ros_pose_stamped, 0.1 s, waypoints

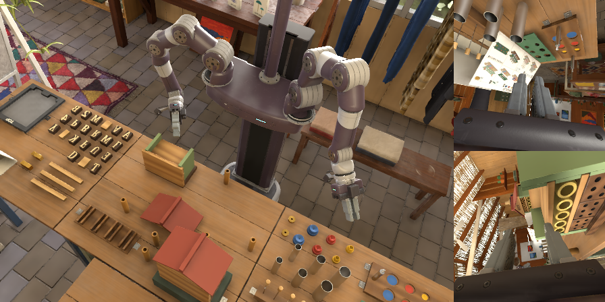R 270 -266 155, 82 57 -2, -3 1 -100, 47. L 346 523 283, 50 58 -64, -76 65 1, 14. Base. Camera 1071 366 1352, -55 -26 -80, -50 87 6
right_pose: {position: {x: 0.2702, y: -0.2661, z: 0.1552}, orientation: {x: -0.628, y: 0.336, z: -0.317, w: 0.626}}
right_gripper: {position: 0.0472}
left_pose: {position: {x: 0.3464, y: 0.5231, z: 0.2828}, orientation: {x: -0.377, y: 0.824, z: 0.179, w: 0.382}}
left_gripper: {position: 0.0138}
base: {forward: 0.0000, left: 0.0000, turn_left: 0.000}

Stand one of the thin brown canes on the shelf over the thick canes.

right_pose: {position: {x: 0.2789, y: -0.2596, z: 0.1878}, orientation: {x: -0.630, y: 0.317, z: -0.317, w: 0.634}}
left_pose: {position: {x: 0.3472, y: 0.5236, z: 0.2822}, orientation: {x: -0.377, y: 0.825, z: 0.178, w: 0.382}}
base: {forward: -0.0010, left: 0.0001, turn_left: 0.000}
